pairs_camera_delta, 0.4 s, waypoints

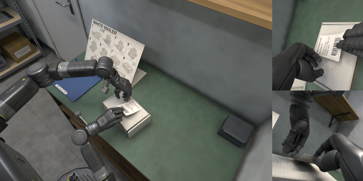R -69 98 832, 67 -17 72, 51 -60 -62, 0, tips 15 40 123, 17 49 124, 6 45 63, -10 43 56, -22 42 50. L -78 37 891, -22 56 80, -97 -15 -17, 15, tips 15 -34 124, 22 -68 127, 4 -59 125, -12 -60 122, -28 -62 109. Base. Camera 862, 0 -59 -81

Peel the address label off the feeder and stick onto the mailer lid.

R: position x=-2 y=+14 z=+9 rotation rx=-0.2 ry=-0.1 rz=-0.1 grip=+1 thumb thumb_x=+7 thumb_y=+30 thumb_z=-16 index index_x=+6 index_y=-30 index_z=-19 middle middle_x=+0 middle_y=+0 middle_z=+0 ring ring_x=+0 ring_y=+0 ring_z=+0 little little_x=+0 little_y=+0 little_z=+0 | L: position x=+52 y=+37 z=-14 rotation rx=+0.3 ry=-0.2 rz=-0.3 grip=-4 thumb thumb_x=+0 thumb_y=-1 thumb_z=-1 index index_x=-1 index_y=+9 index_z=-2 middle middle_x=+0 middle_y=+0 middle_z=+0 ring ring_x=+0 ring_y=+0 ring_z=-1 little little_x=+0 little_y=+0 little_z=+0 | base forward=+0 left=+0 turn_left=+0.0
